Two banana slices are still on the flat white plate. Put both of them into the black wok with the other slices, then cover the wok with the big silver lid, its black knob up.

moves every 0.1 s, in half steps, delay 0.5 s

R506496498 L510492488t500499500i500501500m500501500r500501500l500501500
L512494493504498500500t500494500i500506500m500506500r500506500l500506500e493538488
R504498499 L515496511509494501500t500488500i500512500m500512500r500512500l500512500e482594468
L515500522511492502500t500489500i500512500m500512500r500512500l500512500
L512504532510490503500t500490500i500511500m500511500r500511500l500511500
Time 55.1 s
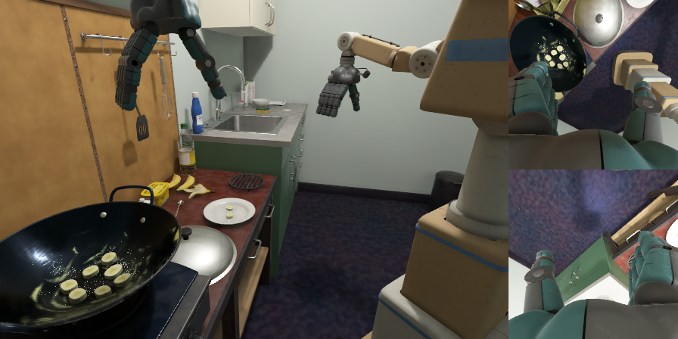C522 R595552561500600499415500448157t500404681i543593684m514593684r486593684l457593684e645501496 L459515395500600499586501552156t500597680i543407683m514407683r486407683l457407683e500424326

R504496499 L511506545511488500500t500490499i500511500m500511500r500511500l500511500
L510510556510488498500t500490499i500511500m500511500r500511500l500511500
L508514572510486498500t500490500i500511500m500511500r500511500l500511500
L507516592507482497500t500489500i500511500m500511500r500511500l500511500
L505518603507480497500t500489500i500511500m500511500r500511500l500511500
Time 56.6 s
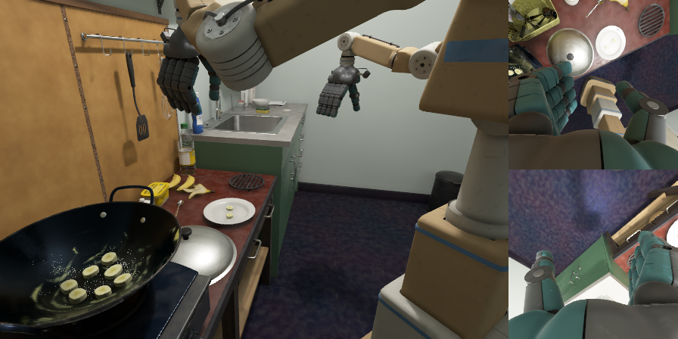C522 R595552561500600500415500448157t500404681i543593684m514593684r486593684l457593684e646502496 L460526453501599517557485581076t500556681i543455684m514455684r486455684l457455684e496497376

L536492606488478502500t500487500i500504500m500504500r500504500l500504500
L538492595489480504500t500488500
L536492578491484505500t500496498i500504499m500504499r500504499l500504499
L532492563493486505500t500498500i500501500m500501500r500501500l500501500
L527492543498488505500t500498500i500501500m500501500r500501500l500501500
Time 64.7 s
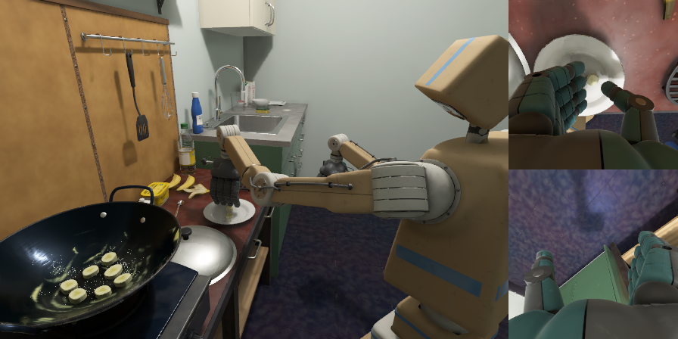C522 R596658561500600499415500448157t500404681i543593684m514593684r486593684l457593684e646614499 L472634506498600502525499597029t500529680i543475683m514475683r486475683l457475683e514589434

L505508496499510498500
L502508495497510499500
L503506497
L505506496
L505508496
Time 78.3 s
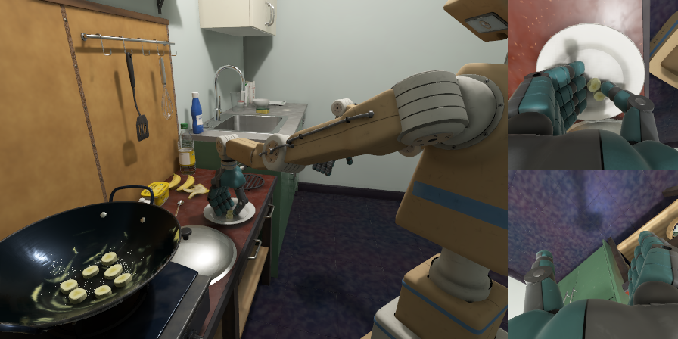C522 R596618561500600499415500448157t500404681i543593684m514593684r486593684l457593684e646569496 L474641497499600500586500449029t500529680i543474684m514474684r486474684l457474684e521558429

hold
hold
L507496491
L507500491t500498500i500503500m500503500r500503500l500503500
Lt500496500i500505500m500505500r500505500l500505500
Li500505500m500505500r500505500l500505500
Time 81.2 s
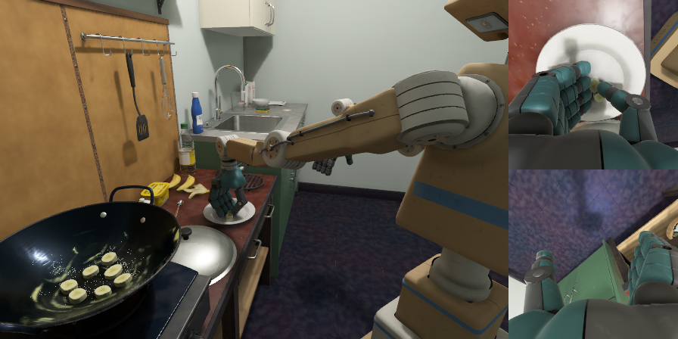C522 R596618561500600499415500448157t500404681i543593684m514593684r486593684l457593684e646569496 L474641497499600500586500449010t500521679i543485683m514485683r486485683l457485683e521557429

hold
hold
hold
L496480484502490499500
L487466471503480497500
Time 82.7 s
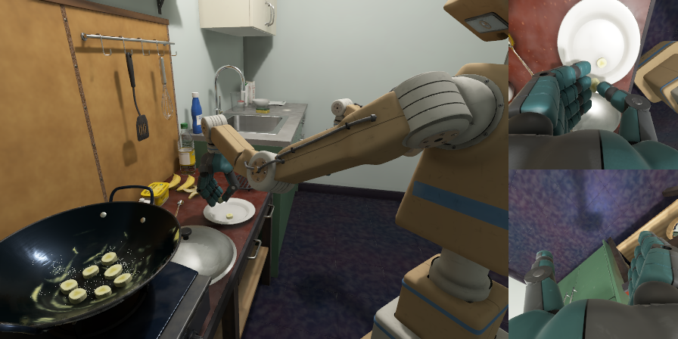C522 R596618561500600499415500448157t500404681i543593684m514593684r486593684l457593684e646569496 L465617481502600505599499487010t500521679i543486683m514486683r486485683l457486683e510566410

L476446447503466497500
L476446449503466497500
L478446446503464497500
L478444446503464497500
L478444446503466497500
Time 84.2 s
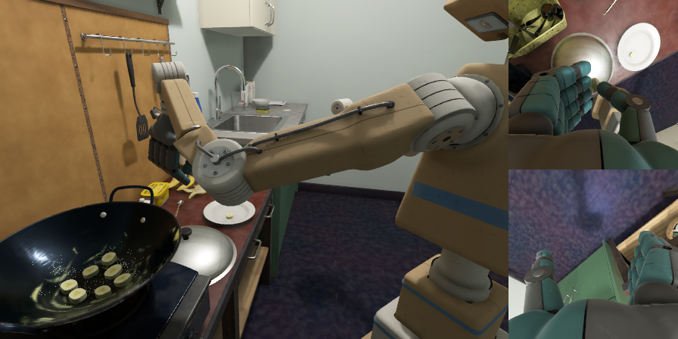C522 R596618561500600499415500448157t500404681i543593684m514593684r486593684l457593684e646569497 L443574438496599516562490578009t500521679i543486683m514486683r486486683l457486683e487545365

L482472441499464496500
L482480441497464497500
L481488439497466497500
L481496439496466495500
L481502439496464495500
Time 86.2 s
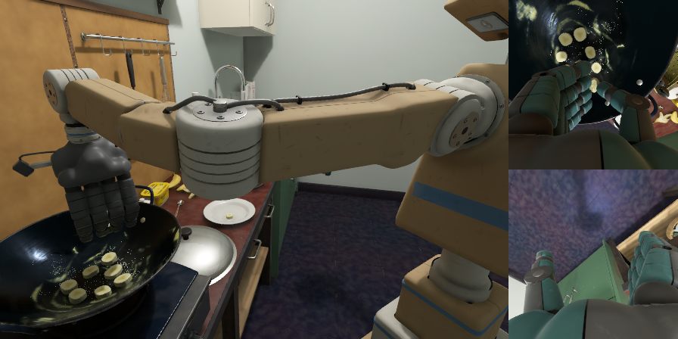C522 R596618560500600499415500448157t500404681i543593684m514593684r486593684l457593684e646569497 L420582374500600501434499575009t500520679i543486683m514486683r486486683l457486683e491524330

L502518482498486501500
L503508492t500498500i500499500m500499500r500499500l500499500
Lt500504501i500493500m500493500r500493500l500493500
L506496498t500508501i500489500m500489500r500489500l500489500
Lt500508501i500489500
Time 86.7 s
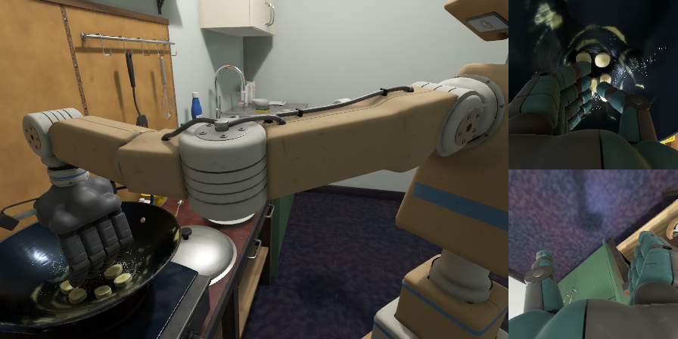C522 R595618560500600499415500448157t500404681i543593684m514593684r486593684l457593684e646569497 L417596363500600500416501554009t500520679i543486683m514486683r486486683l457486683e493530328

Li500491501
Li500494501m500497501r500497501l500497501
Li500495501
Li500495501
hold
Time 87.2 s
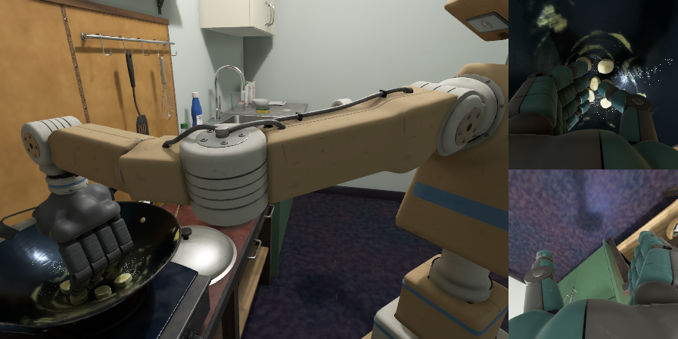C522 R596618561500600499415500448157t500404681i543593684m514593684r486593684l457593684e646569497 L417597363500600499414501551022t500525680i543477683m514477683r486477683l457477683e493531328

hold
L511474511504492499500
L515448529506484498500
L519426544506478498500i500498500
L522418554506474498500i500500499
L523416560506472498500i500501500
L524420564507472495500
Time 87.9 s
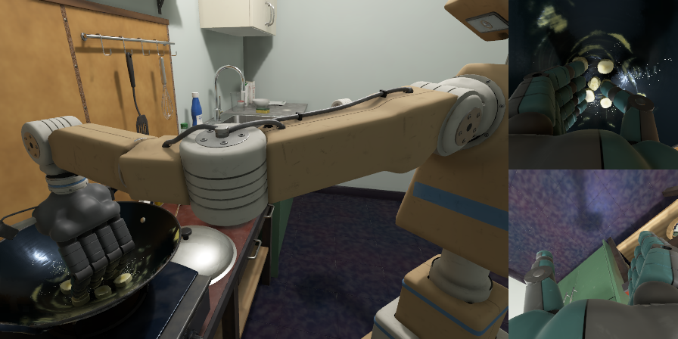C522 R595618560501600499415500448157t500404681i543593684m514593684r486593684l457593684e646569497 L417596364501600500413501549028t500528680i543474684m514474684r486474684l457474684e493530328

L526426569507472495500
L528432575507470497500
L531442582508468499500
L534454585508466499500
L536470589508466499500
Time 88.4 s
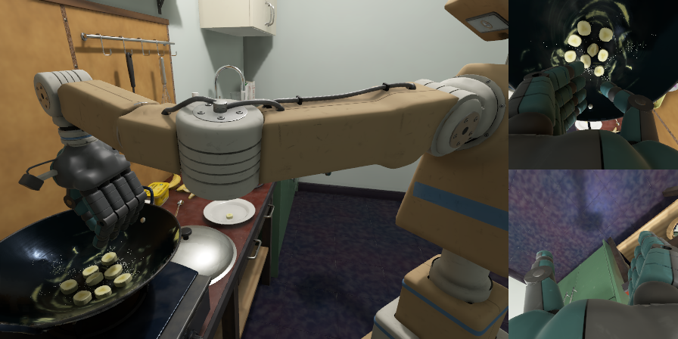C522 R596618561501600499415500448157t500404681i543593684m514593684r486593684l457593684e646569497 L422575380502600505404501526028t500528680i543474684m514474684r486474684l457474684e490523333

L535484592506466500500
L536502591506466500500
L536516589506466500500
L538532584504464499500
L539544580503464497500
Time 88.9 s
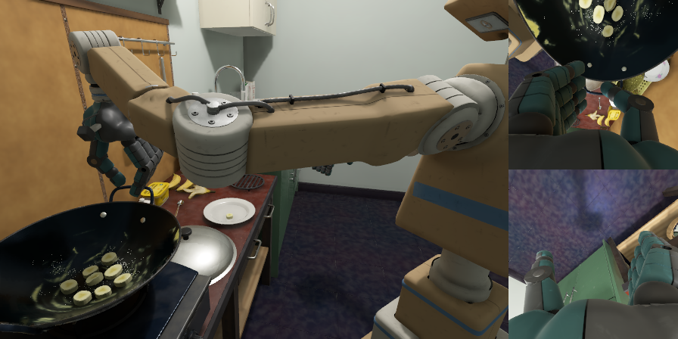C522 R596618561501600499415500448157t500404681i543593684m514593684r486593684l457593684e646569497 L429562403501599512400501495028t500528680i543474684m514474684r486474684l457474684e487526343

L538554578503466497500
L536560572501466497500
L539564571500466496500
L539564571500466496500
L539564569500466496500
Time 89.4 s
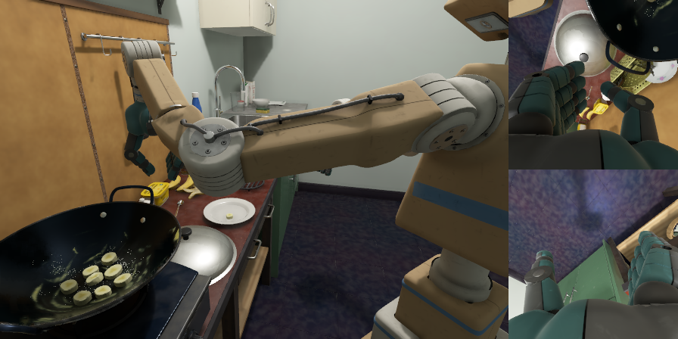C522 R596618561501600499415500448157t500404681i543593684m514593684r486593684l457593684e646569497 L438569428497599515408503461028t500528680i543474684m514474684r486474684l457474684e486539358

L541564568500466496500
L542562567498466494500
L543562569496466495500
L544562567497466497500
L544562567497466497500
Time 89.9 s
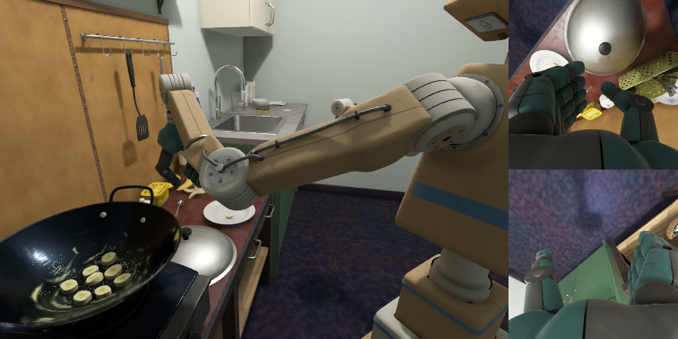C522 R596618561501600499415500448157t500404681i543593684m514593684r486593684l457593684e646569497 L448588448496599513426506433028t500528680i543474684m514474684r486474684l457474684e492556376

L546562564496466495500
L547564563494466496500
L544568560495466498500
L542568555497468499500
L537566546497470499500
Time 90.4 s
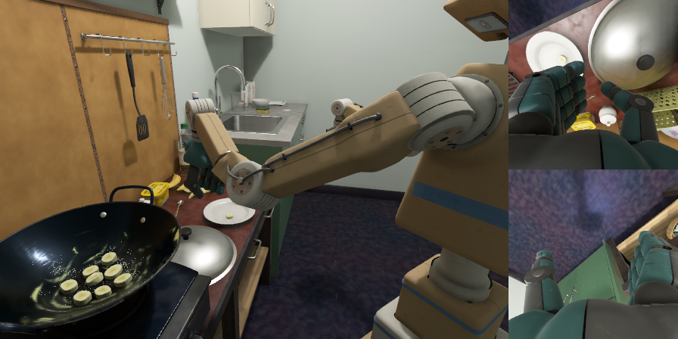C522 R596618561501600499415500448157t500404681i543593684m514593684r486593684l457593684e646569496 L459607468497600508453506412028t500528680i543474684m514474684r486474684l457474684e503567396

L530560540497472499500
L523546526497478499500
L514532514500486500500
L508518505501492502500
L507510502501494502500
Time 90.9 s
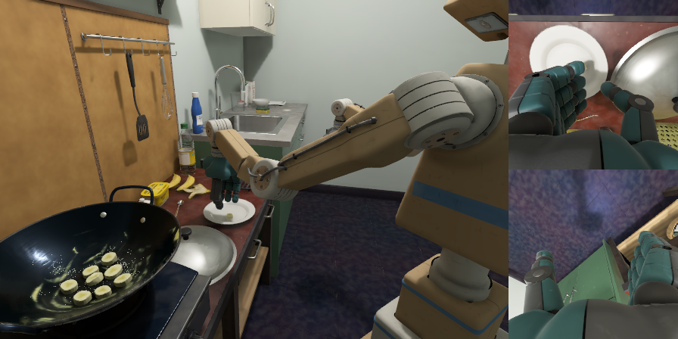C522 R596618561500600499415500448157t500404681i543593684m514593684r486593684l457593684e646569496 L470627484499600502484502401028t500528680i543474684m514474684r486474684l457474684e516570413

hold
hold
hold
hold
L502500499502498499500
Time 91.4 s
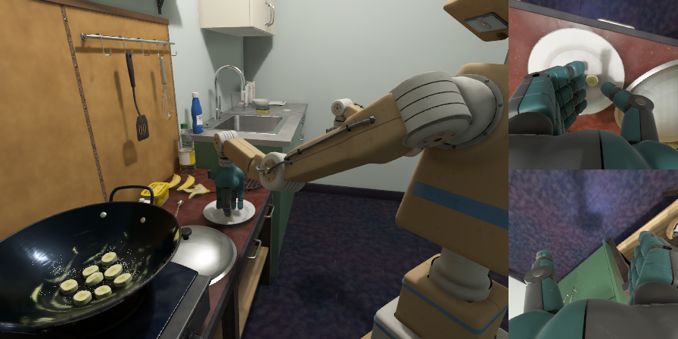C522 R596618561500600499415500448157t500404681i543593684m514593684r486593684l457593684e646569496 L474636489499600500498500400028t500528680i543474684m514474684r486474684l457474684e520569419

L502504499
L503506501502496499500
L503506501502496499500
L502504499
L504504499500498500500
L504506499
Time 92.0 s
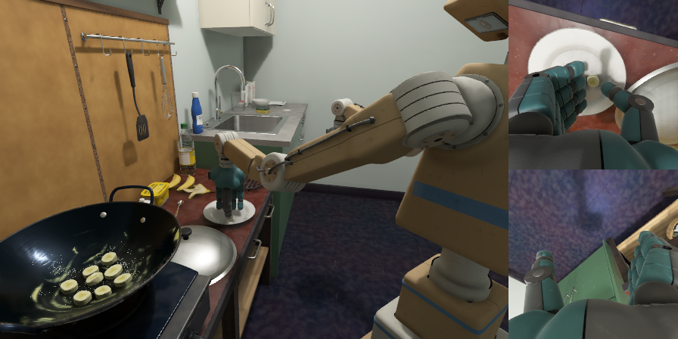C522 R596618561500600499415500448157t500404681i543593684m514593684r486593684l457593684e646569496 L473637489500600501499501400028t500528680i543474684m514474684r486474684l457474684e520569419

L503506497
L502506495
L504506494
L504494494
Lt500501501
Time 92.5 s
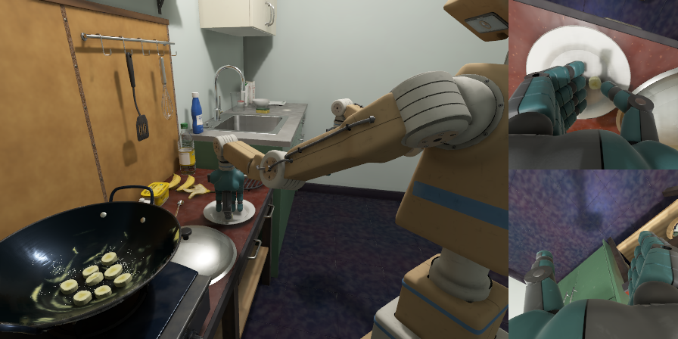C522 R596618561500600499415500448157t500404681i543593684m514593684r486593684l457593684e646569496 L473640490500600501502501400028t500528680i543474684m514474684r486474684l457474684e520567420

hold
hold
hold
hold
L505500496
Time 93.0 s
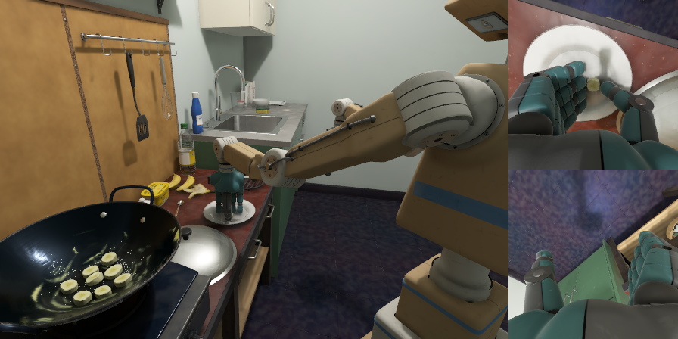C522 R596618561500600499415500448157t500404681i543593684m514593684r486593684l457593684e646569496 L473641490500600501502501400028t500528680i543474684m514474684r486474684l457474684e520567420

L505502496t500497500i500503500m500503500r500503500l500503500
L505504496t500495500i500506500m500506500r500506500l500506500
Lt500495500
Lt500495500i500506500m500506500r500506500l500506500
Lt500495500
Lt500498499i500501499m500501499r500501499l500501499
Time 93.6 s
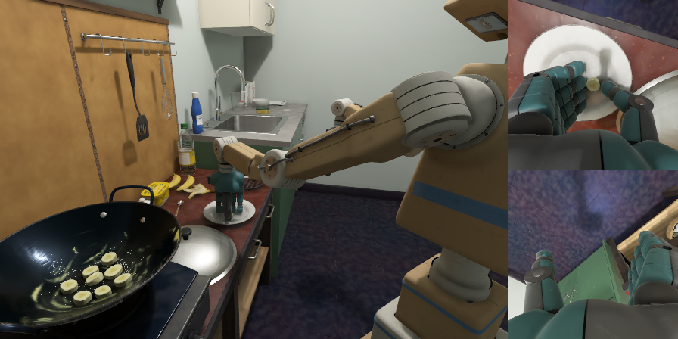C522 R596618561500600499415500448157t500404681i543593684m514593684r486593684l457593684e646569496 L473641490500600501502501400028t500528680i543475684m514475684r486475684l457475684e520567421

Lt500492498i500503499m500503499r500503499l500503499
Lt500488496i500505498m500505498r500505498l500505498
Lt500486495i500506498m500506498r500506498l500506498
Lt500488496
hold
hold
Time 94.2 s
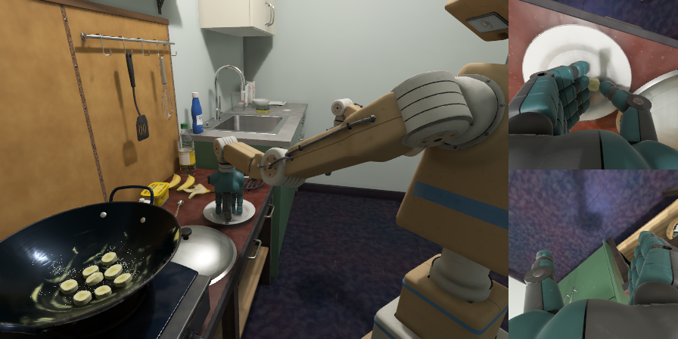C522 R596618561500600499415500448157t500404681i543593684m514593684r486593684l457593684e646569497 L473641490500600500502500400017t500525680i543482683m514482683r486482683l457482683e520566421

Lt500491497i500503499m500503499r500503499l500503499
Lt500492497
Lt500493498
L505500496
L505496496t500494498i500502499m500502499r500502499l500502499
L505486496
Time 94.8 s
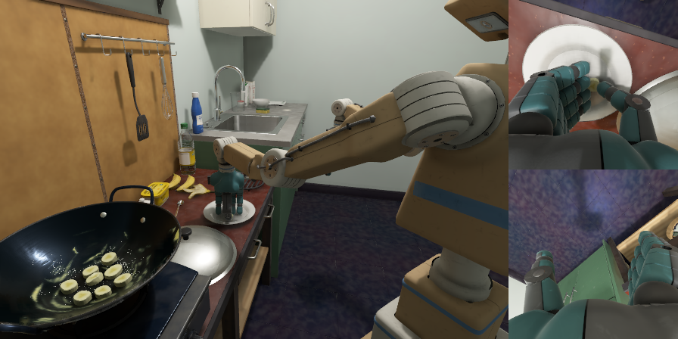C522 R596618561500600499415500448157t500404681i543593684m514593684r486593684l457593684e646569496 L473641490500600501502501400011t500521679i543484683m514484683r486484683l457484683e520567421

L505470496
L503452497
L503454497i500502500r500502500l500502500
L505476496t500495499m500502500
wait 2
Lt500494498i500503499m500503499r500503499l500503499
R503496497
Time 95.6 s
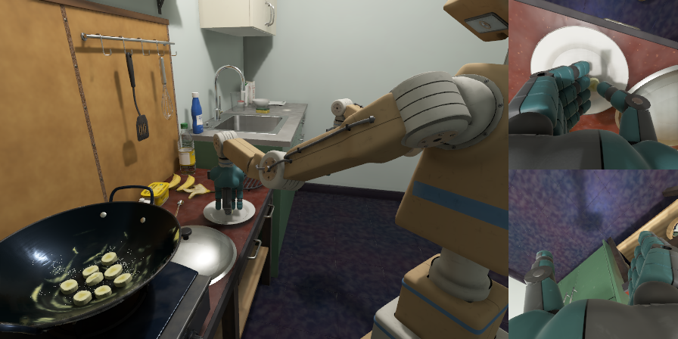C522 R596618561500600499415500448157t500404681i543593684m514593684r486593684l457593684e646569496 L473634490500600501502501400012t500521679i543483683m514483683r486483683l457483683e519568419

L502492493
L491476482502500499500
L479458467504498499500
L468442450504496500500
L465432441504496500500
L461426438504494500500
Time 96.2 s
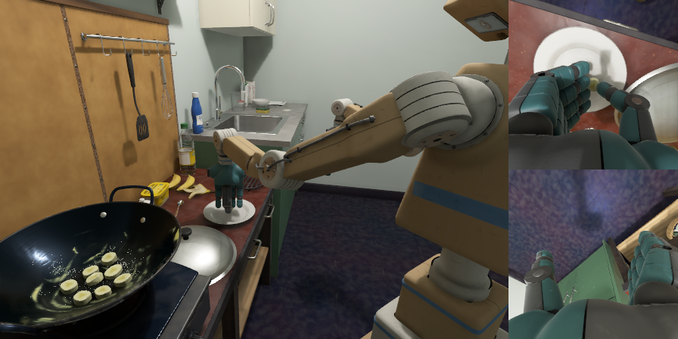C522 R596618561500600499415500448157t500404681i543593684m514593684r486593684l457593684e646569496 L473634490500600501502501400011t500520679i543483683m514483683r486483683l457483683e519567419

L459424436506494500500
L459424436506496500500
L460424434504496500500
L461424436504494500500
L463424437504494500500
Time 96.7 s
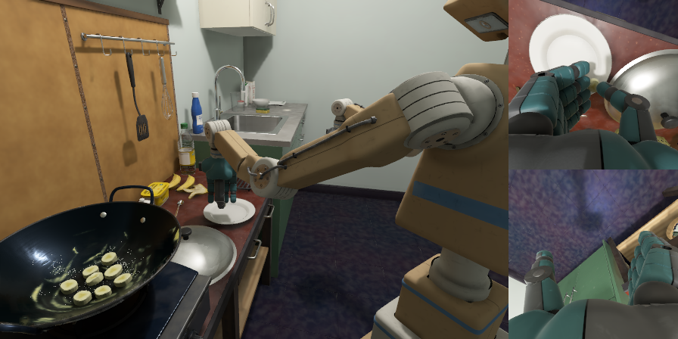C522 R596618560500600499415500448157t500404681i543593684m514593684r486593684l457593684e646569496 L466620479499600505504505400011t500520679i543483683m514483683r486483683l457483683e510569406

L463422435505494502500
L463422435505494502500
L465424434504496500500
L466424434503496501500
L466424434503494503500
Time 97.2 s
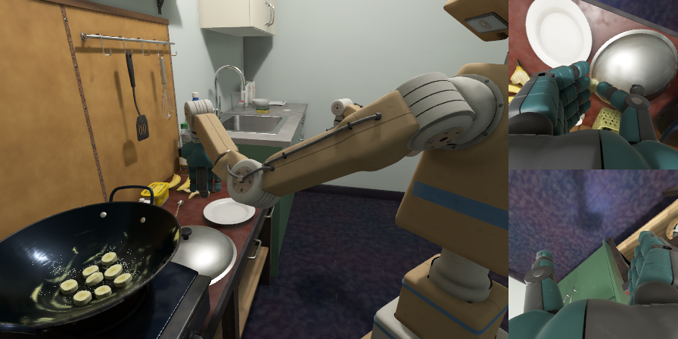C522 R596618560500600499415500448157t500404681i543593684m514593684r486593684l457593684e646569496 L454600462498599511508511401011t500520679i543483683m514483683r486483683l457483683e498562388

L468426433501494504500
L468428431501494502500
L467432429501494502500
L467440423501494502500
L464448417499494503500
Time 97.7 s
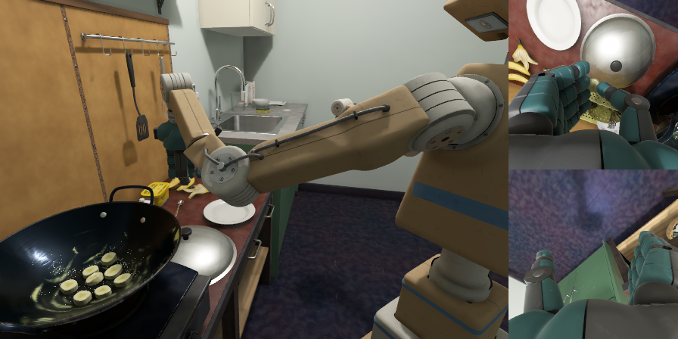C522 R596618560500600499415500448157t500404681i543593684m514593684r486593684l457593684e646569497 L443579444495599515513516402011t500520679i543483683m514483683r486483683l457483683e488549371

L462462412496494501500
L463478407496494501500
L462496405496494501500
L462508405494492502500
L464520409494492502500
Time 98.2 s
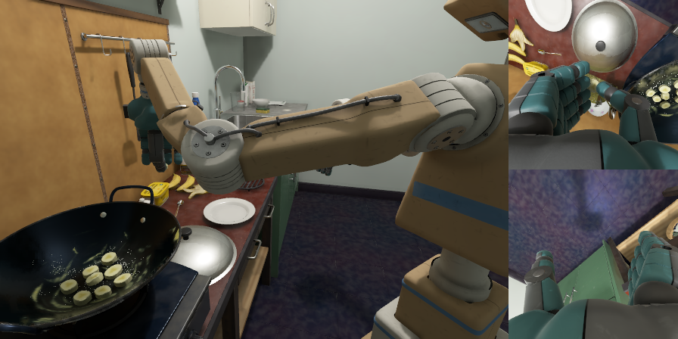C522 R596618560500600499415500448157t500404681i543593684m514593684r486593684l457593684e646569497 L433562425492598516518517403011t500520679i543483683m514483683r486483683l457483683e485533355

L464530411493494505500
L466540415493494505500
L466546416493492505500
L467552423494492507500
L468558427494492507500
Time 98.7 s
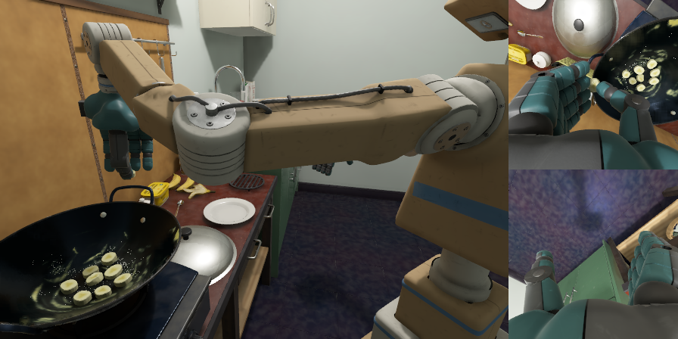C522 R596618560500600499415500448157t500404681i543593684m514593684r486593684l457593684e646569497 L421560400490599512524514404011t500520679i543484683m514483683r486484683l457484683e488523340

L472566431494494507500
L474568437495494508500
L480566446495494508500
L486560456496494506500
L491546471498496505500
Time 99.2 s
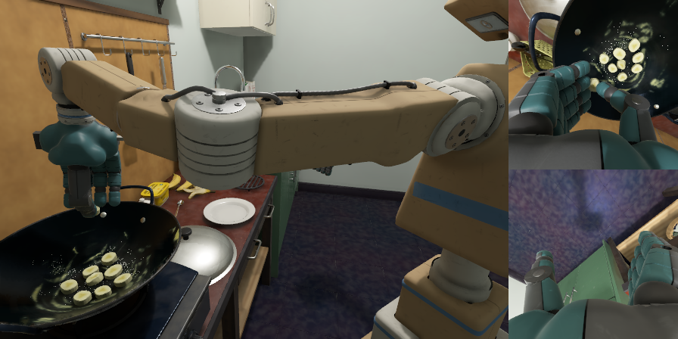C522 R596618560500600499415500448157t500404681i543593684m514593684r486593684l457593684e646569497 L410573377486599505529509405010t500520679i543484683m514484683r486484683l457484683e491522331

L496528482500498504500
L503512490t500499500i500500499m500500499r500500499l500500499
L505500496t500505501i500495500m500495500r500495500l500495500
Lt500509502i500491501m500491501r500491501l500491501
Lt500509501i500492501m500491501r500492501l500491501
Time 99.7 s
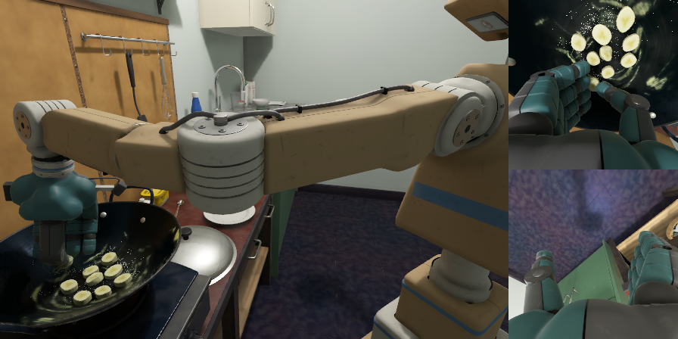C522 R596618560500600499415500448157t500404681i543593684m514593684r486593684l457593684e646569497 L402592362481598500534507406010t500520679i543484683m514484683r486484683l457484683e492529329

Lm500494501l500492501
Lt500503500m500497500
Ll500495500
hold
hold
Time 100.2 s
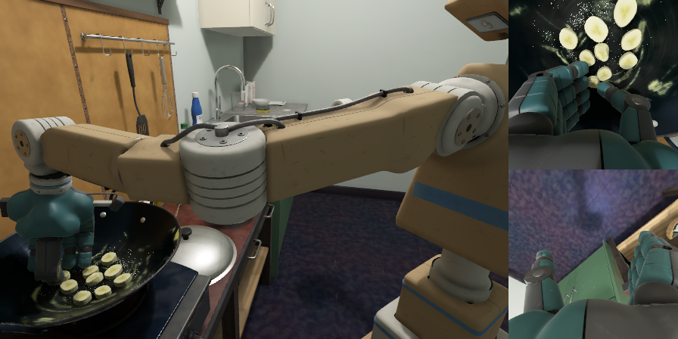C522 R596618560500600499415500448157t500404681i543593684m514593684r486593684l457593684e646569497 L402595361480598500535507406020t500524680i543478683m514478683r486478683l457478683e492530328

L511472513500506500500t500506500i500494500m500494500r500494500l500490500
L518448530499514498500t500511500i500489500m500489500r500489500l500483500
L526430546499520498500t500511500i500490500m500490500r500490500l500488500
L533424558501524497500l500494500
L537424565501526497500
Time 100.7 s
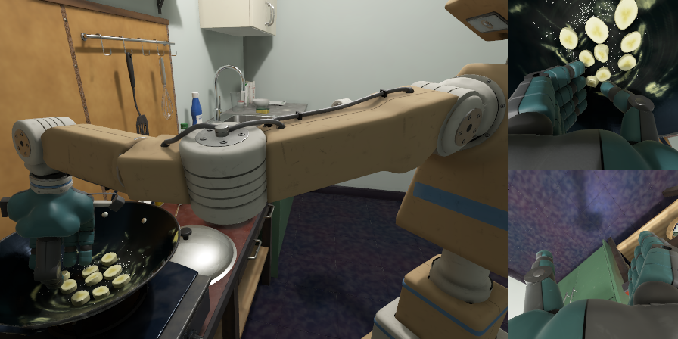C522 R596618560500600499415500448157t500404681i543593684m514593684r486593684l457593684e646569497 L402595361479598500535507406028t500528680i543475683m514475683r486475683l457475683e492530328

L539430571502526499500
L539436575502526499500
L540440577502526499500
L540444583502526499500
L539448586503526501500
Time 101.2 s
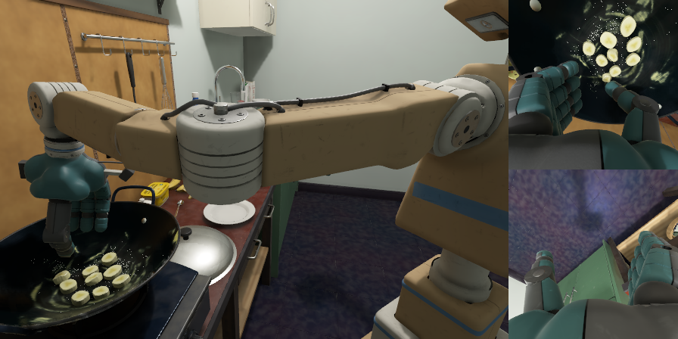C522 R596618561501600499415500448157t500404681i543593684m514593684r486593684l457593684e646569497 L408578375482598504516507402050t500539680i543463684m514463684r486463684l457463684e491523330

L536460591503528501500
L533474594501528504500
L530494598500526504500
L530512598500526504500
L535532592499524503500
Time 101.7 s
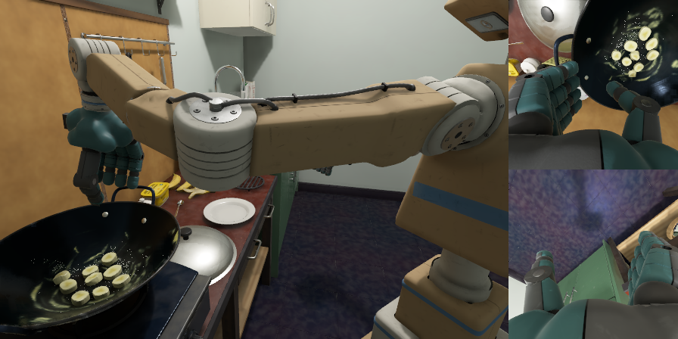C522 R596618560501600499415500448157t500404681i543593684m514593684r486593684l457593684e646569497 L417563398483598509491508401052t500540680i543463684m514463684r486463684l457463684e488525340

L537548580496524500500
L538562567491522499500
L538576554490520497500
L539584536490518495500
L539590519490518495500
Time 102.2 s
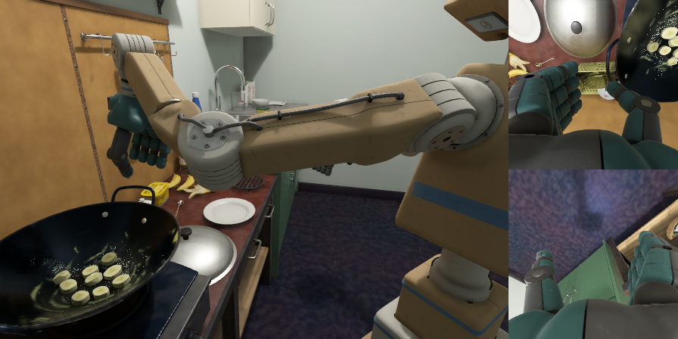C522 R596618561501600499415500448157t500404681i543593684m514593684r486593684l457593684e646569497 L425565425484598513466506406052t500540680i543463684m514463684r486463684l457463684e485536361

L540592504490516495500
L538592494487514494500
L536586487489512493500
L532576484491510493500
L524556485494508496500
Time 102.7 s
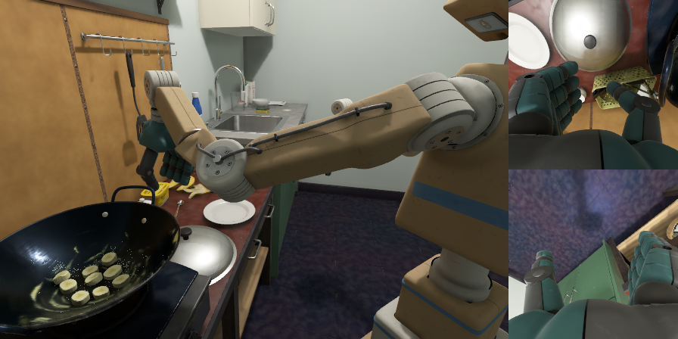C522 R596618561500600499415500448157t500404681i543593684m514593684r486593684l457593684e646569496 L435587438489599505448499415052t500540680i543463684m514463684r486463684l457463684e490552374

L517534487495504498500
L512520491497502499500
L509510495
L505502496
L504496499500500500500
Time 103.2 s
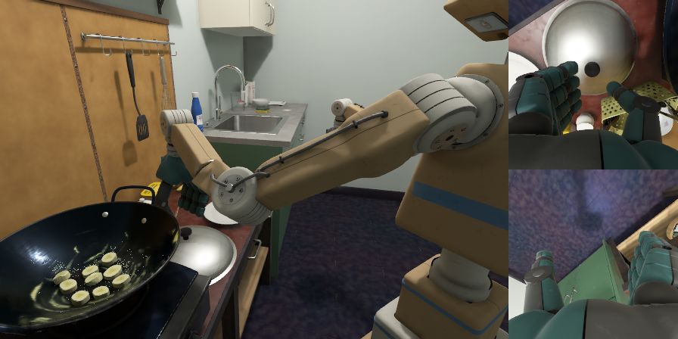C522 R596618560500600499415500448157t500404681i543593684m514593684r486593684l457593684e646569497 L443610435495600497438494421052t500540680i543463684m514463684r486463684l457463684e496565374

hold
hold
hold
hold
L502496499
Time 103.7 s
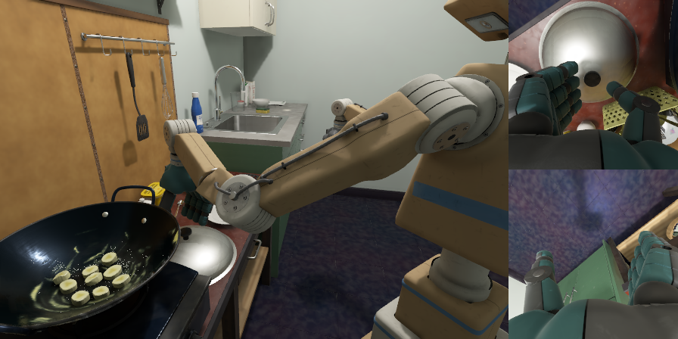C522 R596618560500600499415500448157t500404681i543593684m514593684r486593684l457593684e646569497 L445614434495600495438493422052t500540680i543463684m514463684r486463684l457463684e497567373

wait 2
L504508499
L503524497500500500500
L502534495
L503536497
L503530497500500500500
L503520497
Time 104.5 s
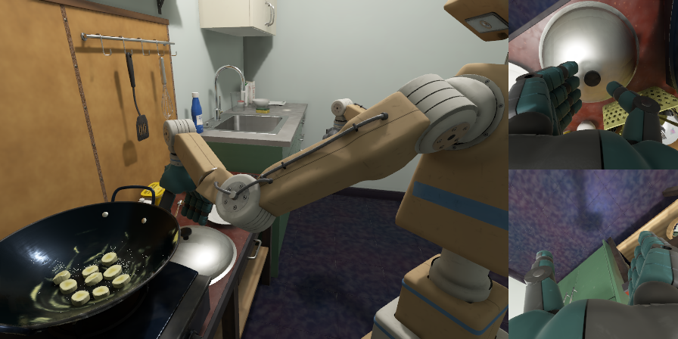C522 R596618560500600499415500448157t500404681i543593684m514593684r486593684l457593684e646569497 L445614434496600495438493422052t500540680i543463684m514463684r486463684l457463684e497567374

L503508497
L503500497
hold
Lt500497500i500503500m500503500r500503500l500503500
Lt500495500i500505500m500505500r500505500l500505500
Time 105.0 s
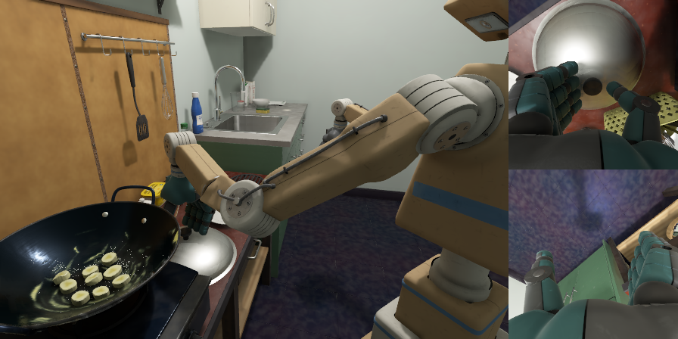C522 R596618560500600499415500448157t500404681i543593684m514593684r486593684l457593684e646569497 L444624434496600495438494422052t500540680i543463684m514463684r486463684l457463684e500571374

Li500505500m500505500r500505500l500505500
Lt500495500i500505500m500505500r500505500l500505500
Lt500495500i500505500m500505500r500505500l500505500
Lt500495500i500505500m500505500r500505500l500505500
Lt500495500i500505500m500505500r500505500l500505500
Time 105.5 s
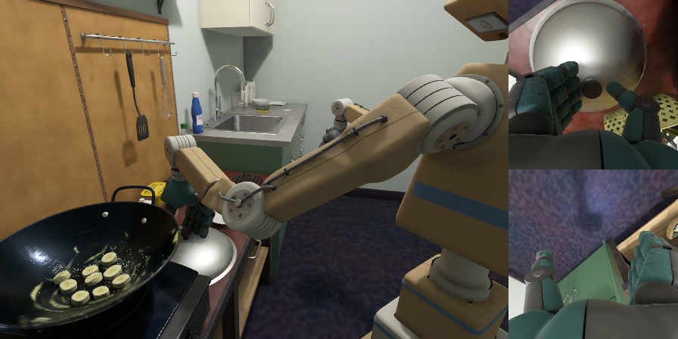C522 R596618560500600499415500448157t500404681i543593684m514593684r486593684l457593684e646569497 L444625434496600495437494422048t500539680i543465684m514465684r486465684l457465684e500571374

Lt500495500i500505500m500505500r500505500l500505500
Lt500495500i500505500m500505500r500505500l500505500
Lt500501500i500505500m500499500r500499500l500505500
Lt500501500i500506500l500506500
hold
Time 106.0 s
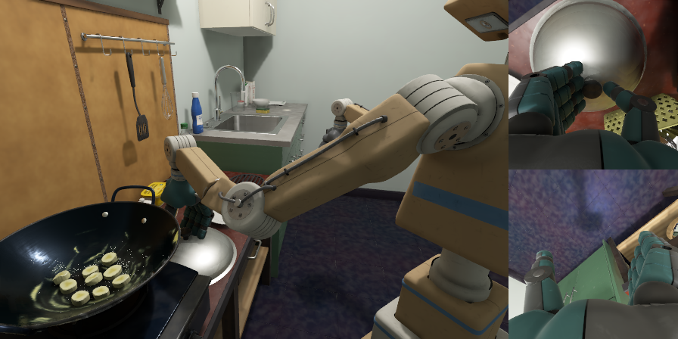C522 R596618560500600499415500448157t500404681i543593684m514593684r486593684l457593684e646569497 L444625434496600495437493422034t500532680i543473683m514473683r486473683l457473683e500571374

hold
Li500506500l500506500
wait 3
Lt500490497i500505498m500505498r500505498l500505498
Lt500481493i500509497m500509497r500509497l500509497
Lt500473490i500512496m500512496r500512496l500512496
L503492501
L507482508t500476491
L512472519
L519474540
L525484555
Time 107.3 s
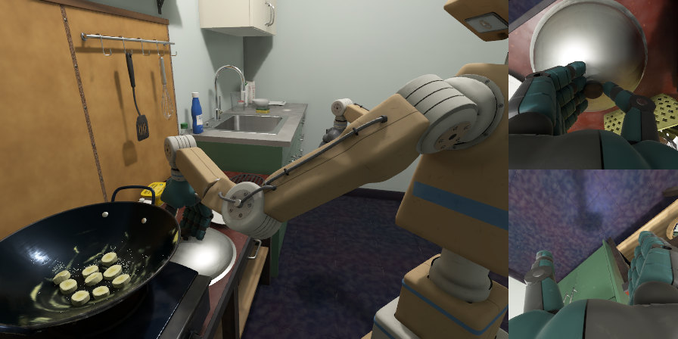C522 R596618560501600499415500448157t500404681i543593684m514593684r486593684l457593684e646569497 L444625433496600495438493422028t500530680i543477683m514477683r486477683l457477683e500571374

L524488553
L520488542
L513490523
hold
R503496497
